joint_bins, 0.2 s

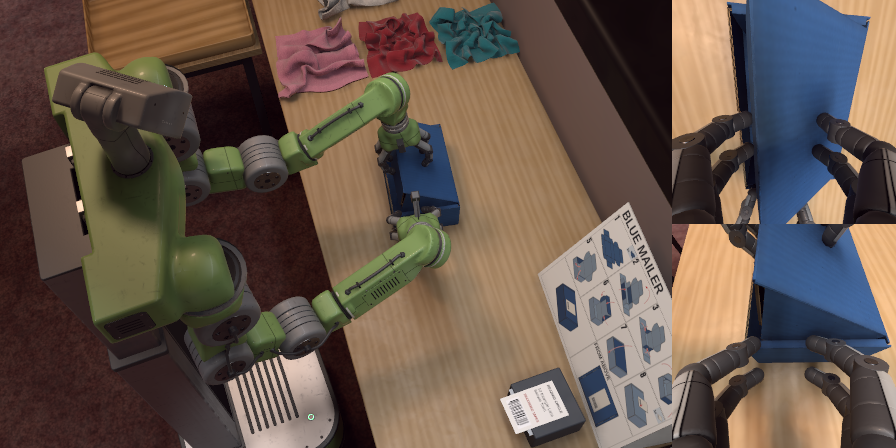R joints -10 -13 59 58 72 -103 57, 523 42 845, 14 67 -73, 98 -20 1, 44, tips 19 -30 146, 18 30 146, -18 30 146, -18 -30 147. L joints -2 -4 67 54 54 -139 -136, 560 174 892, 15 -3 -99, 97 -20 15, 62, tips 18 40 147, 18 -38 146, -18 -39 147, -18 39 147. Torso joints 659. Base. Camera 192 -796 2398, 9 50 -86, 94 -32 -9

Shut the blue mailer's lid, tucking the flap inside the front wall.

128 128 128 128 128 128 128 92 128 128 128 128 128 128 128 128 128 128 128 128 129 118 125 142 122 138 120 96 128 128 128 128 128 128 128 128 128 128 128 128 128 128 128 128
